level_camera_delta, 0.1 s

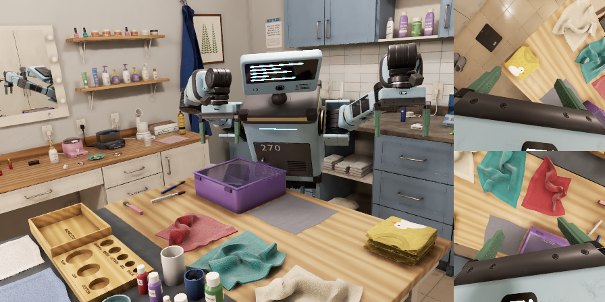R -45 295 1185, -5 99 -16, -96 0 28, 110. L 467 254 964, -6 97 -24, -97 0 25, 110. Base. Camera 619, -2 27 96, 100 7 0

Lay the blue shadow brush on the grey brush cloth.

R472512541502503499486 L500500500 B500500500
